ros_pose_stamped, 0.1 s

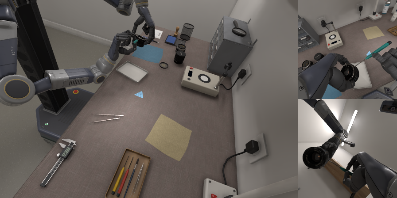R 495 14 228, 87 43 25, -41 33 85, 0, tips 17 36 107, 19 54 108, 7 46 63, -10 43 56, -22 42 51. L 476 109 186, -23 -35 -91, -97 1 24, 55, tips 15 -14 124, 24 -83 125, 6 -84 125, -10 -43 55, -22 -42 51. Camera 685 -605 596, -8 65 -75, 94 30 16
right_pose: {position: {x: 0.4946, y: 0.0137, z: 0.2282}, orientation: {x: 0.186, y: 0.582, z: 0.548, w: 0.570}}
right_gripper: {position: 0.0000}
right_thumb: {thumb_x: 0.0172, thumb_y: 0.0357, thumb_z: 0.1068}
right_index: {index_x: 0.0188, index_y: 0.0539, index_z: 0.1078}
right_middle: {middle_x: 0.0068, middle_y: 0.0455, middle_z: 0.0630}
right_ring: {ring_x: -0.0098, ring_y: 0.0428, ring_z: 0.0560}
right_little: {little_x: -0.0222, little_y: 0.0416, little_z: 0.0511}
left_pose: {position: {x: 0.4761, y: 0.1087, z: 0.1863}, orientation: {x: 0.704, y: -0.677, z: 0.039, w: 0.211}}
left_gripper: {position: 0.0548}
left_thumb: {thumb_x: 0.0154, thumb_y: -0.0136, thumb_z: 0.1245}
left_index: {index_x: 0.0240, index_y: -0.0829, index_z: 0.1254}
left_middle: {middle_x: 0.0063, middle_y: -0.0839, middle_z: 0.1250}
left_ring: {ring_x: -0.0100, ring_y: -0.0433, ring_z: 0.0554}
left_little: {little_x: -0.0219, little_y: -0.0418, little_z: 0.0507}

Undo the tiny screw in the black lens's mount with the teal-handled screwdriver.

right_pose: {position: {x: 0.4943, y: 0.0141, z: 0.2305}, orientation: {x: 0.187, y: 0.580, z: 0.549, w: 0.572}}
right_gripper: {position: 0.0006}
right_thumb: {thumb_x: 0.0182, thumb_y: 0.0436, thumb_z: 0.1028}
right_index: {index_x: 0.0210, index_y: 0.0459, index_z: 0.1027}
right_middle: {middle_x: 0.0068, middle_y: 0.0456, middle_z: 0.0630}
right_ring: {ring_x: -0.0099, ring_y: 0.0431, ring_z: 0.0565}
right_little: {little_x: -0.0219, little_y: 0.0416, little_z: 0.0511}
left_pose: {position: {x: 0.4755, y: 0.1081, z: 0.1874}, orientation: {x: 0.703, y: -0.677, z: 0.040, w: 0.211}}
left_gripper: {position: 0.0403}
left_thumb: {thumb_x: 0.0199, thumb_y: -0.0555, thumb_z: 0.1116}
left_index: {index_x: 0.0221, index_y: -0.0615, index_z: 0.1213}
left_middle: {middle_x: 0.0057, middle_y: -0.0621, middle_z: 0.1200}
left_ring: {ring_x: -0.0102, ring_y: -0.0436, ring_z: 0.0552}
left_little: {little_x: -0.0215, little_y: -0.0418, little_z: 0.0507}
